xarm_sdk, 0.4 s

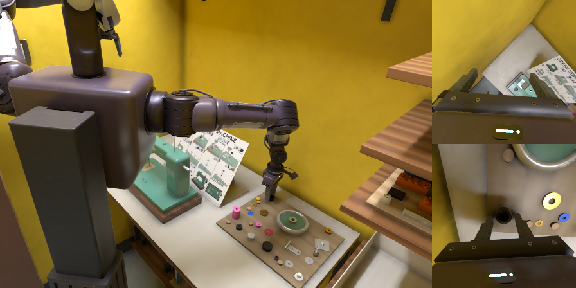R 416 -550 36, 0 0 -100, -86 52 0, 46. L 601 213 554, 38 -1 -92, -1 -100 1, 110. Base. Camera -601 -372 822, 87 7 -48, 11 -99 6
right.set_servo_cartesian([416.0, -549.5, 36.5, -179.9, 0.1, -121.0])
right.set_gripper_position(356)
left.set_servo_cartesian([601.1, 213.0, 553.8, 179.5, -22.5, -0.1])
left.set_gripper_position(850)
base.move(0.0, 0.0, 0.0)

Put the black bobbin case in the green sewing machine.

right.set_servo_cartesian([416.0, -550.1, 36.8, -180.0, 0.1, -121.0])
right.set_gripper_position(0)
left.set_servo_cartesian([601.0, 212.7, 553.8, 179.5, -22.5, -0.1])
base.move(0.0, 0.1, 0.0)
